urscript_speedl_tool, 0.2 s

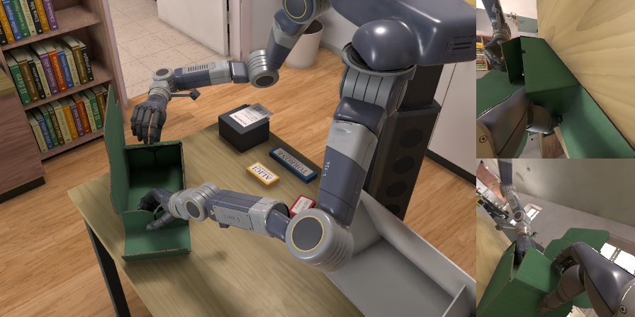R -245 786 993, -12 63 -77, -3 -78 -63, 62, tips 15 -13 123, 21 65 126, 4 64 125, -12 64 121, -28 68 110. L -230 883 777, -68 72 -15, 16 -5 -99, 0, tips 15 -40 124, 21 -53 125, 4 -53 124, -13 -52 121, -27 -51 109. Base. Camera 903, -1 65 76, 100 1 0

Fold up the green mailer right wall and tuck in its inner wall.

speedl(in_tool([0.004, -0.006, 0.023, 0.47, 0.12, -0.14]), a=5) # right
rq_move(113) # right
set_thumb([-0.001, 0.043, 0.013]) # right
set_index([0.000, -0.001, -0.004]) # right
set_middle([0.000, 0.002, -0.005]) # right
set_ring([0.000, -0.008, 0.000]) # right
set_little([-0.001, -0.013, 0.000]) # right
speedl(in_tool([0.000, 0.000, 0.000, 0.00, 0.00, 0.00]), a=5) # left
rq_move(254) # left
set_thumb([0.000, 0.000, 0.000]) # left
set_index([0.000, 0.000, 0.000]) # left
set_middle([0.000, 0.000, 0.000]) # left
set_ring([0.000, 0.000, 0.000]) # left
set_little([0.000, 0.000, 0.000]) # left
set_base([0.000, 0.000, 0.00])
